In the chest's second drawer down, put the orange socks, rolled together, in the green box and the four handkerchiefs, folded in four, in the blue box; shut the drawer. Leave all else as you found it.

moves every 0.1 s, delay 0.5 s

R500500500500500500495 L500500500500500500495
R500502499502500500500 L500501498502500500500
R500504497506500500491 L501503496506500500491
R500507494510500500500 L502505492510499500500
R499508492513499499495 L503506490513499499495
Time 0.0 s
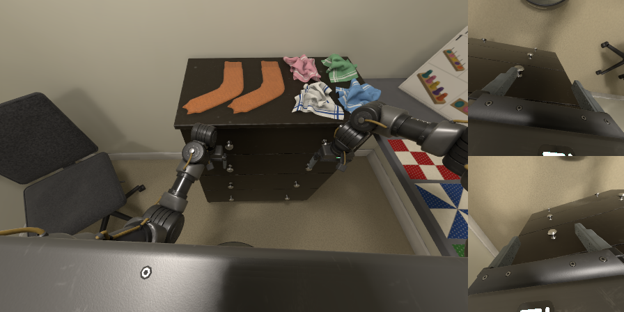C558 R598669349500600500400500503110e630575305 L476675353500600500400500503110e450635281

R499510492515499499500 L503507489515499499500
R499511492517499500495 L504508489516500499495
R499512494517499500500 L505508491517500500500
R499512495517499500496 L506508493517500499496
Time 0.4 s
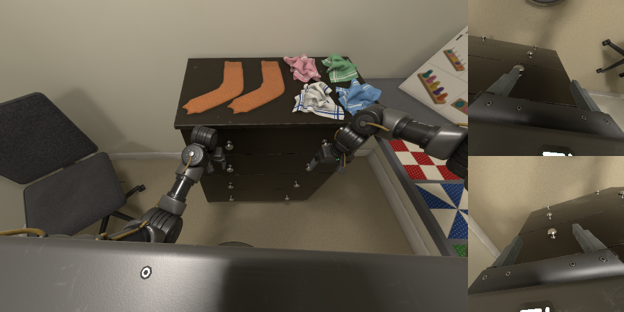C558 R598671348500600507400500503101e634576301 L476676351500600507400500503101e448637277

R499513499517499500500 L507509497517499499500
R500514502517500500495 L508511500516499499495
R499515506517499500500 L511512505517499499500
R500516509518499500496 L514515507517499499496
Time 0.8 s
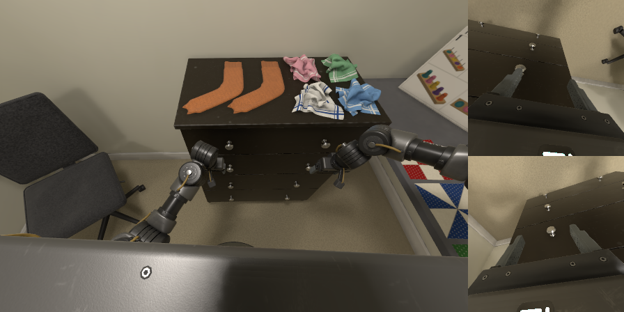C558 R598675346500596528400500502091e641580291 L478679347500596528400499502091e436641268

R500518512518499500500e496521487 L515517509517499500500
R500519515519499500496e491524492 L517518509517499500496
R499519516519498500500 L517518510518500500500
R499519516519498500495 L518518510518500500495
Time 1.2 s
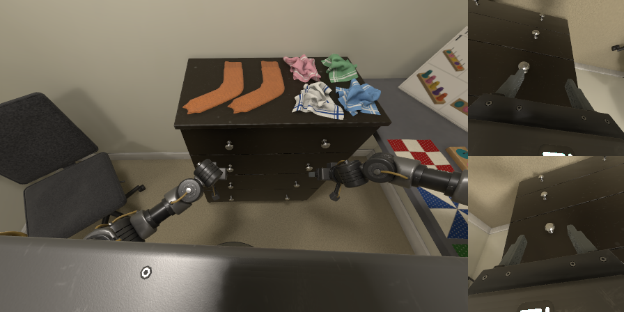C558 R597682346500586551400500501078e644586281 L482683348500585552400500500078e418636276

R499517515518499500500 L518516510517499500500
R499516515517499500496 L518515509515499500496
R499514513514499500500 L515513508513499500500
R498512511512499499500 L512511507511499500500
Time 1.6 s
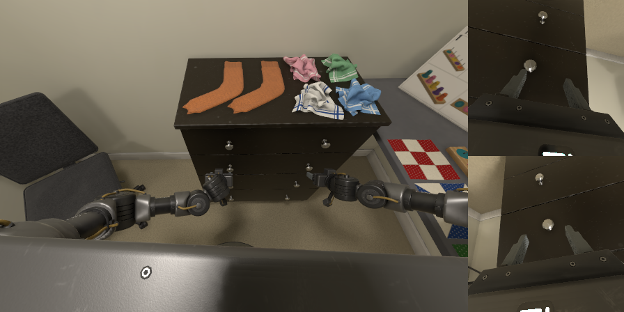C558 R597688351499573568400499500074e641595277 L488690351499572569400500499074e420628292

R498507507508499499500 L508506504507500500500
hold
R500499502502500500500 L501500500501500500500
hold
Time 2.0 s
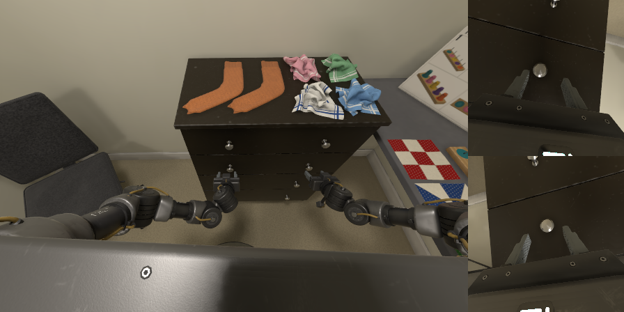C558 R597695357498556583400499498065e633607276 L494696355498556583400500498065e435630293

hold
R500503504500500500496 L499502504500500500496
R500505508500500500492 L499505508500500500492
R499507512 L499507512
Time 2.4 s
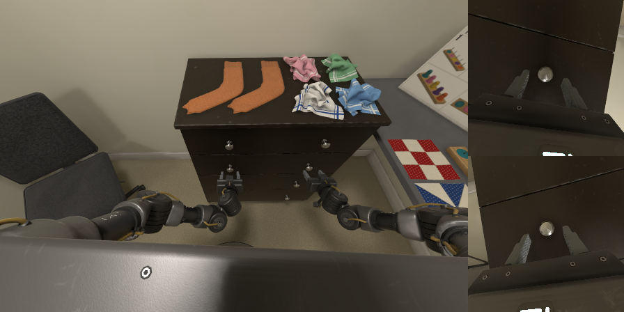C558 R597696359498550586400500497065e629611275 L496697356498550587400500497065e441631290

R499508515500500500489 L500508513499500500497
R499509516 L500507515e506497504
R499509516499500500496 L500507515500500500496
R499508514 L499506514
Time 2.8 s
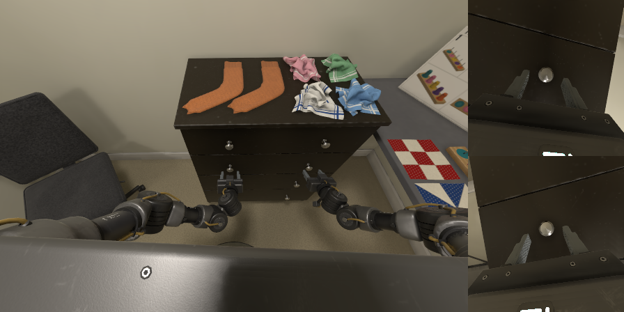C558 R597698361498550587400500497059e628612276 L496699359498550587400500497057e442632290

R500506511 L499506510
R500504506
L500501502
hold
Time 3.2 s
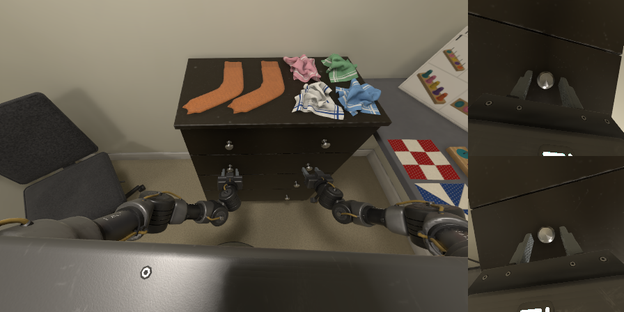C558 R596701367498550586400500497050e623615279 L496702364497550587400500497050e444631291

L500500500
hold
R500499500500500500460 L500500500500500500460
R500499500500500500460 L500500500500500500460
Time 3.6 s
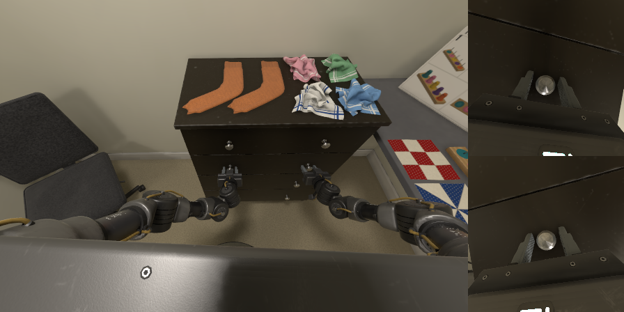C558 R596703369498550586400500497050e620616281 L496703366498550587400500497050e446631291

R500499500500500500460 L500500500500500500460
R500500500500500500460 L500500499500500500466
R499500500500500500490
R499500500500500500490
R500500500500500500490
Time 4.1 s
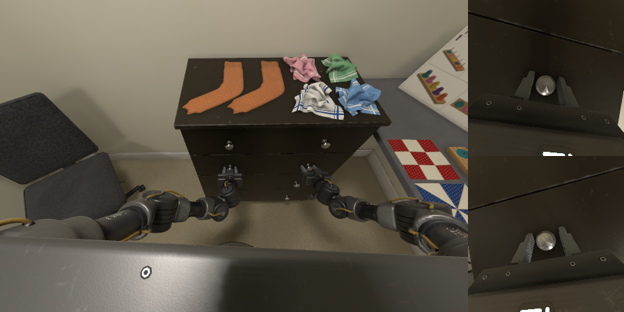C558 R596703369498550586400500497036e620616281 L496703367498550587400500497034e446631291

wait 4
R500500497 L500500497
R500500493 L500500493
R500500488 L500500488
R500500483 L500500483
R500500479 L500500479
R500500476 L500499476
R500500476 L500499475
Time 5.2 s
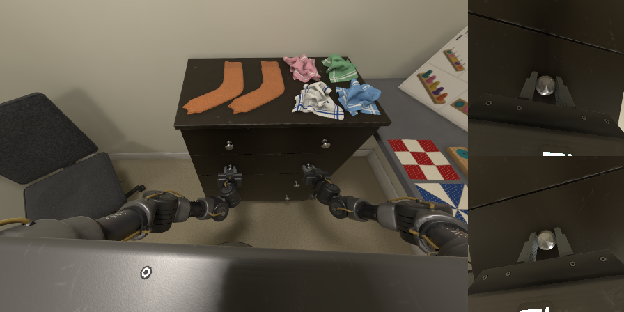C558 R596703369498550586400500497034e621616280 L496703366498550587400500497034e446631290

R500500476 L500499476
R500500476 L501499476
R500500474 L501499474
R500501473 L501499473
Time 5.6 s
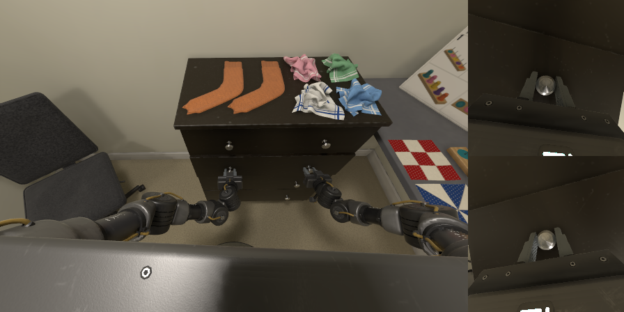C558 R596703362498550586400500497034e623616276 L496703360498550587400500497034e444632288

R500501472 L501499471
R500501471 L500499471
R500501470 L500499470
R500501470 L500499470
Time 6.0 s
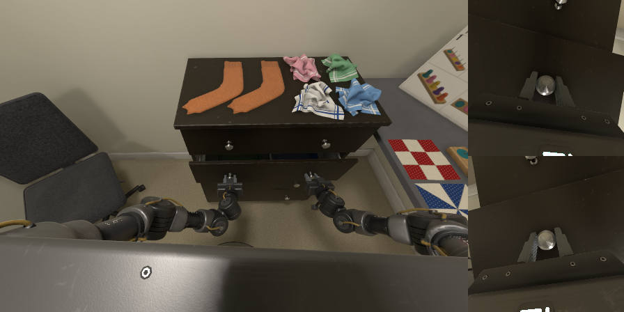C558 R597703355498550586400500497034e626616271 L496703352497550587400500497034e443634285

R500501470 L500499469
R500501470 L500499469
R500501470 L500499469
R500501470 L500499469
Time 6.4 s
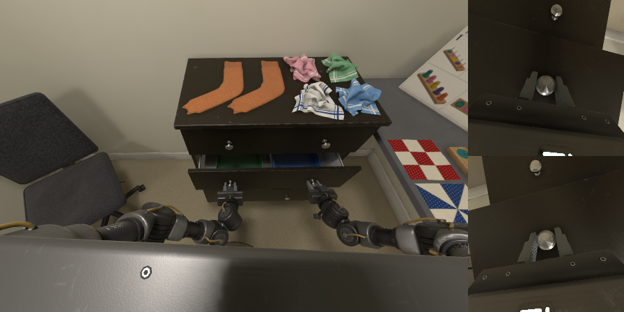C558 R597703344498550586400500498034e629616265 L497703342497550587400500497034e444636280

R500501470 L501499469
R500501470 L500499470
R500501471 L500499470
R499501471 L500499471
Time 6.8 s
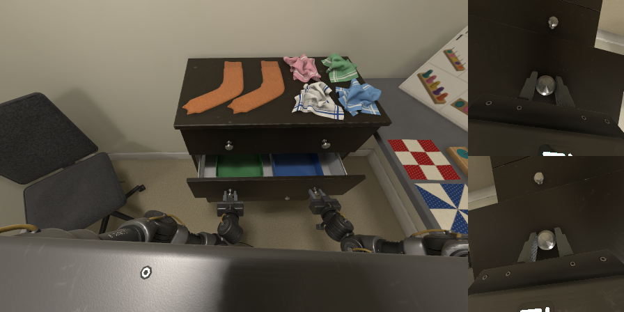C558 R597703332498550586400500498034e631616259 L497703329497550587400499497034e445638274

R499501472 L500499472
R499502474 L500499473
R499502474 L500499474
R499502475 L500499475
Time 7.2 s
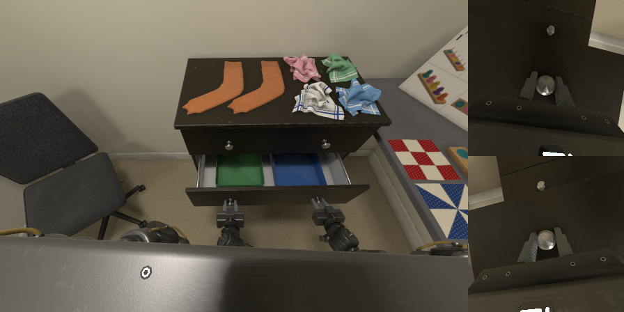C558 R598703321498550587400500498034e632617252 L497703318497550587400499497034e446642262

R499502477 L500499476
R499502479 L499499478
R499502481 L499499480
R499502483 L499499482
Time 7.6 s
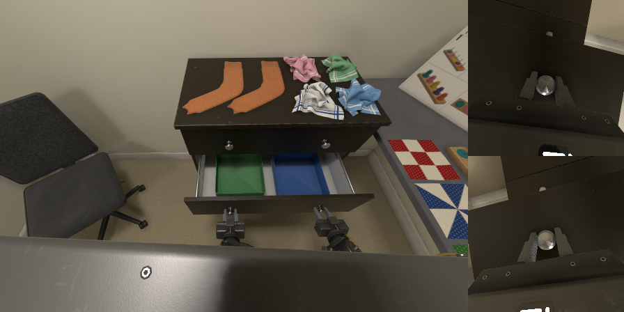C558 R598703312498550587400500498034e633617247 L498703310497550587400499497034e446644249

R499502485 L499499485
R499502489 L499499488
R499502493
hold
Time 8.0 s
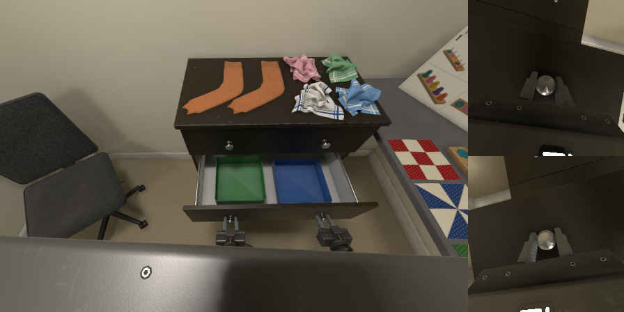C558 R598703304498550587400500498034e633618243 L498703301497550587400499497034e446644240

hold
R500500500500500500500 L500500500500500500500
hold
hold
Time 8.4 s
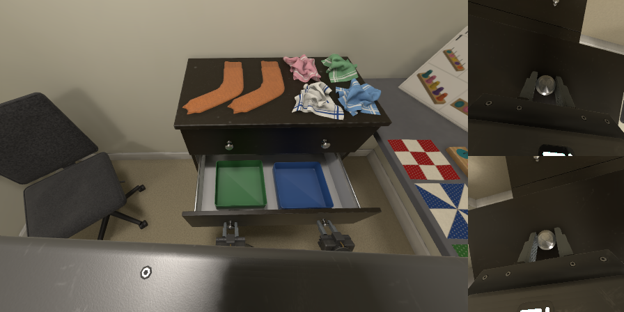C558 R598703300498550587400500498034e633618241 L498703297497550587400499497034e446643236

hold
R500500500500500500526 L500500500500500500526
hold
hold
hold
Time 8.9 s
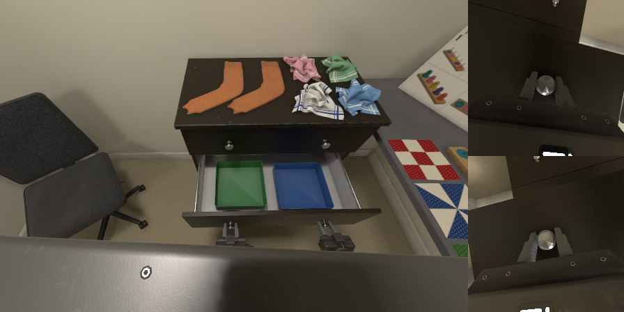C558 R598703300498550587400500498034e633618241 L498703297497550587400499497034e446643236

hold
hold
hold
hold
R499499494 L500498494
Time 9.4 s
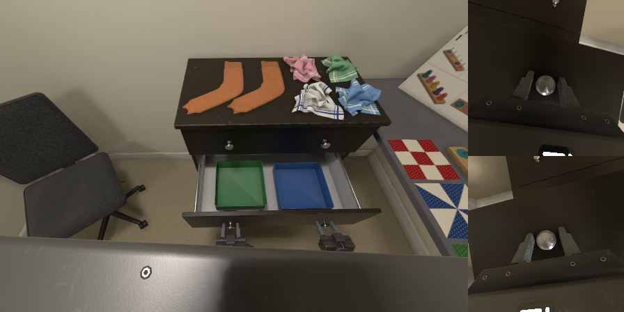C558 R598703300498550587400500498060e633618241 L498703297497550587400499497060e446643236

R499498489e501499490 L499496488e496499482
R499496483e503497483 L499494483500500499500e496498475
R500494482e503496481 L499493482e496497475
R500494483e503495483 L500494484e498496480
R501496487e502496487 L500496487e499497484
R501498493e502497492 L500497492
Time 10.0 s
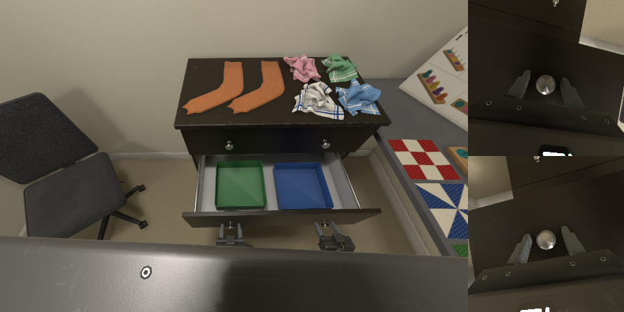C558 R598702297498550587400500498060e633618239 L498702295497550587400500497060e446643233

hold
hold
R500500500
hold
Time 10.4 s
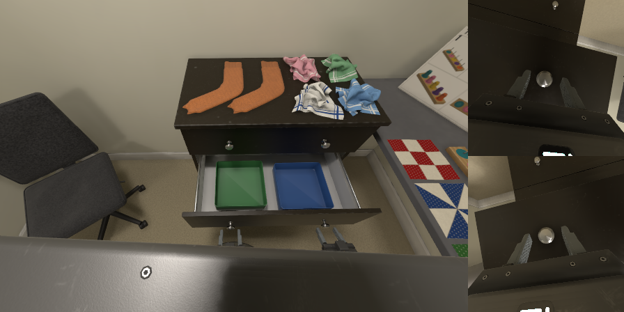C558 R598700291498550587400500498060e634616232 L498700288498550587400500497060e445642225

R499498500 L500499500
R499494500e501494500 L500495500e500494500
R500488500e500487500 L500489500e500488500
R501482500e500480500 L500482500e500480500
R500477500e501477500 L500477500e499478499
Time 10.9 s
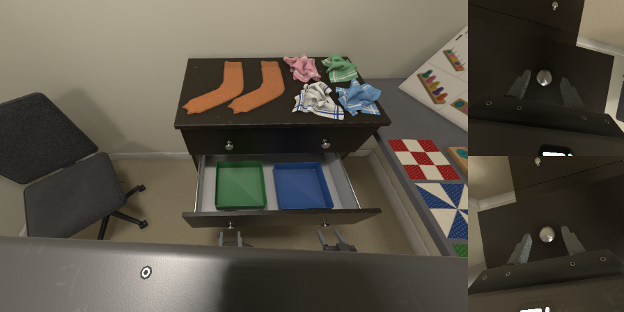C558 R598700291498550587400500498060e634616232 L498700288498550587400500497060e445642224

R500472500e503474500 L500472500e498477499
R500472500e503474500 L499472500e498477499
R499475500e502475500 L500475500e499477500
R499477500e500477500 L500477500e500477500
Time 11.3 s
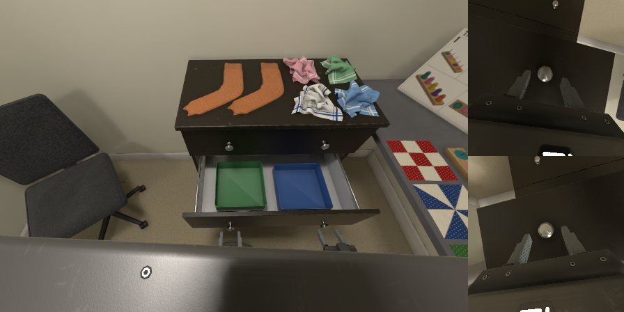C558 R598700291498550587400500497060e635617232 L498699288498550587400500497060e445643224

R500478500e500477500 L500477500e500477500
R500477500e500477500 L500477500e500477500
R500478500e500477500 L500479500e500477500
R500478500e500477500 L500478500e500477500
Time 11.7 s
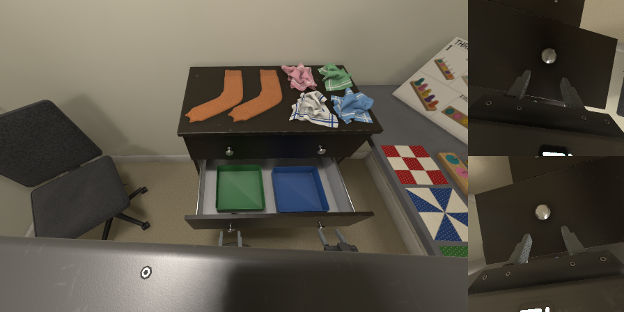C558 R598698291498550587400500498060e635615232 L498698288498550587400500497060e445642224

R500478500e500477500 L500478500e500477500
R499478500e500477500 L500478500e500477500
R499477500e501477500 L500477500e500477500
R500477500e501477500 L500476500e500477500
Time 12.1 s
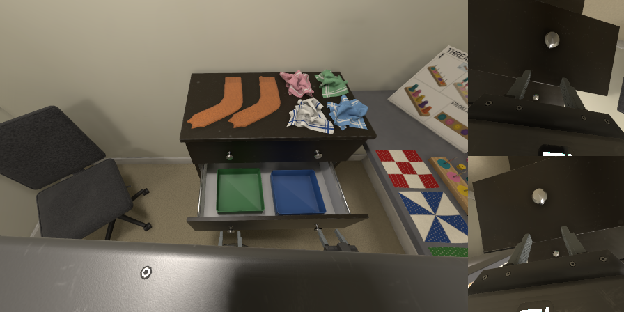C558 R598698291498550587400500498060e635615232 L498698288498550587400500497060e445642224

R500478500e501477500 L499478500e500478500
R500478500e500477500 L500479500e500478500
R500479500e500478500 L500479500e500478500
R500482500e498479501 L500481500e501478501
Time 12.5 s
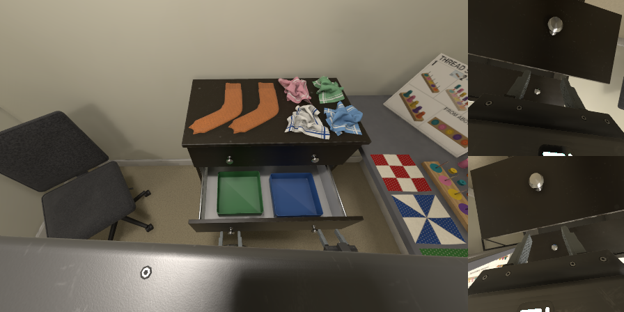C558 R598698291498550587400500497060e635616231 L498698288498550587400500497060e445643224

R500487500e497484501 L499487500e502481501
Re498491500 L500494500e502489501
hold
hold
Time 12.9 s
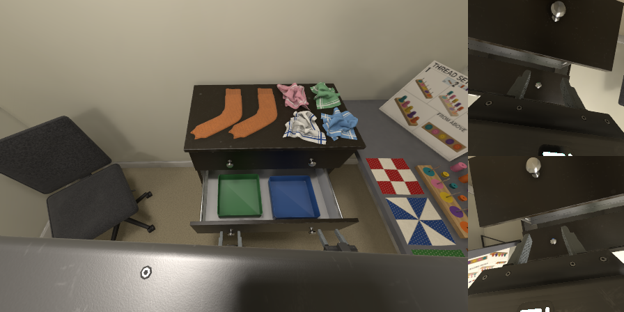C558 R598698291498550587400500498060e635615231 L498698288498550587400500497060e445642224

R500499500
hold
hold
R499496509497500500497 L495498508496502501497e488501501
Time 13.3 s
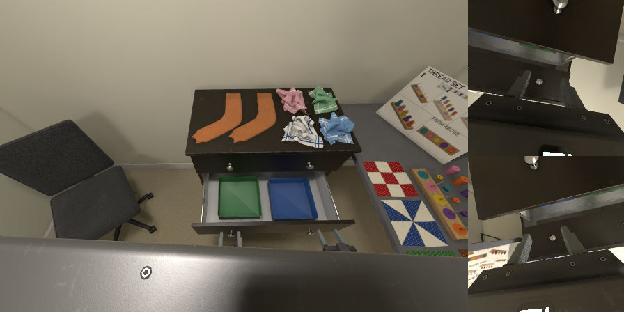C558 R598700291498550587400500497060e634616232 L498700288498550587400500497060e446642224

R498493518494500500495 L490495517492503501495e477502503
R497489528491500500500 L484493526489504501500e469501504
R495487532489500501500 L482491531488505500500e469501505
R495484536488500501497 L479489535486506500497e467501513
R494483537488500500495 L478487536486507501495e467502524
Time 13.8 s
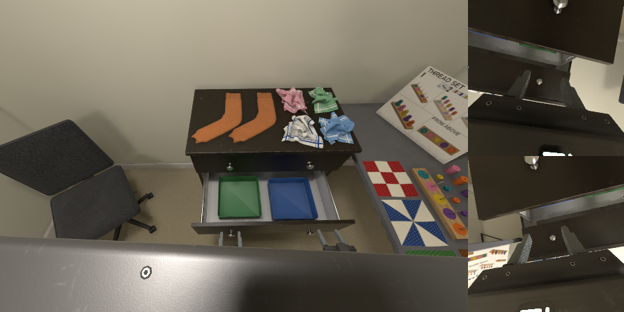C558 R598700291498550587400500498060e635616232 L498700288498550587400500497060e444642224

R494481536490500500500 L477486534486507501500
R494479535492500500500 L477485532487506501500
R493477533494499500500 L476482530490507501500
R492474531496498500497 L476479528492509502497
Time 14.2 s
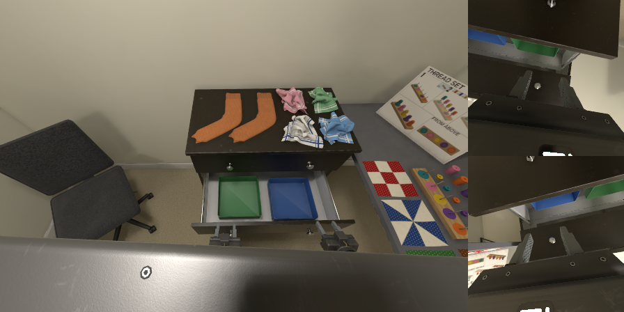C558 R597696302498561579400500498052e642608241 L492697298502563578400499503052e432643227

R491469531497498500500 L474475528493510502500
R490467530497498500500 L474472527494509502500
R491472525 L478475521496508501500
R494478519 L484480515497506501500
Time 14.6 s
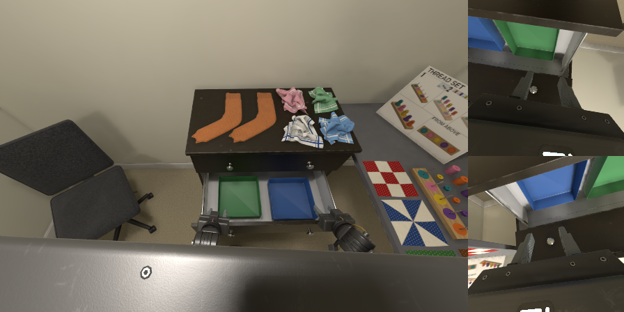C558 R594688316499570571400500498050e646601250 L483691311508576564401500512050e420642238

R495483513499499500500 L489484511497505501500e506502478
R496483512 L491483511498504501500e534511463
R496484511 L490487509498504501500e555514456
R498491507 L492493505e552510467
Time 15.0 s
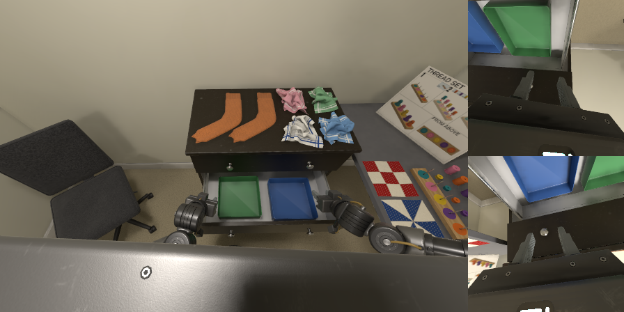C558 R591676328497573568400500496047e648595258 L472681322513582556403498525047e406638247

R499496503 L494498502e540505478
L498500501500500500500e530502486
Le529501490
R500500500 Le530500492
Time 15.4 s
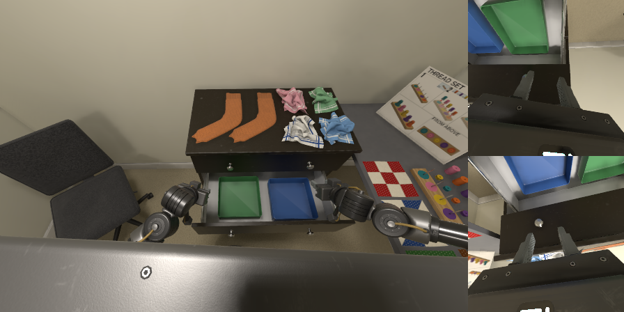C558 R589669334497574567400500495047e649592261 L468674327516584552405499531047e416641236

Le530500493
Le532499495
R500499500499500500497 L498500501500500500497e534498497
R496488509e501491511 L490490507499502501500e527499510
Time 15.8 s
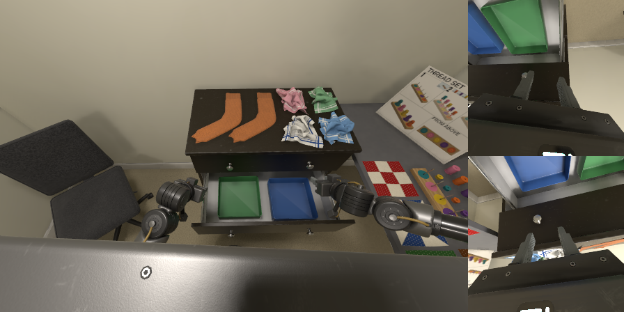C558 R588667335497574567400500495047e649591262 L466673328516585550406499533047e432643228

R491473520499499500495 L479476517496506502495e514502530
R487463528498499501500 L473467524495508502500e502504546
R487462529498499500500 L470466526495508502500
R489463527 L473467523495507502500
